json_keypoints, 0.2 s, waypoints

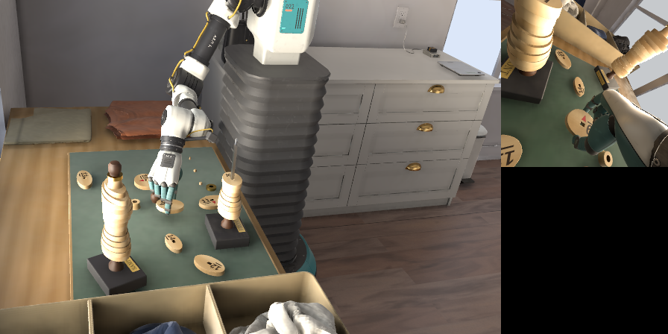R 489 -466 58, 0 1 -100, 92 -40 0, 30, tips 15 16 124, 16 79 125, 6 44 63, -10 41 57, -22 41 51. Base. Camera 1643 -705 822, -82 32 -47, 31 95 11
{"arm": {"points": [489.3, -467.0, 177.9, 466.0, -456.2, 58.0, 512.3, -476.5, 57.8], "thumb": [15.1, 16.0, 124.4], "index": [15.5, 79.3, 125.5], "middle": [6.3, 43.7, 63.2], "ring": [-9.5, 41.0, 56.6], "little": [-21.8, 41.5, 51.4]}, "base": [0.0, 0.0, 0.000]}

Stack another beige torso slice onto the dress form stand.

{"arm": {"points": [473.0, -454.7, 192.0, 454.8, -451.4, 72.0, 490.5, -456.5, 71.9], "thumb": [16.1, 34.2, 121.5], "index": [16.6, 62.1, 122.7], "middle": [6.2, 43.7, 63.8], "ring": [-9.6, 41.1, 56.4], "little": [-21.4, 41.1, 51.8]}, "base": [-0.2, -0.4, 0.001]}
